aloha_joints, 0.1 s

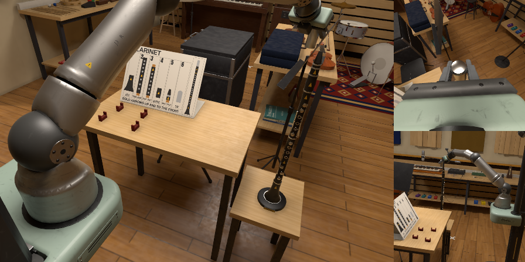R joints 11 48 -51 59 -107 -43 132, 732 -428 1252, 75 -31 -59, -38 -93 0, 32. Torso joints 590. Base. Camera -228 -403 1467, 77 28 -58, 38 -92 6
[0.188, 0.845, -0.892, 1.032, -1.868, -0.748, 2.297, 0.29, 0.590, 0.000, 0.000, 0.000]

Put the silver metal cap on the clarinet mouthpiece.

[0.243, 0.854, -0.897, 0.986, -1.868, -0.787, 2.304, 0.20, 0.590, 0.000, 0.000, 0.000]
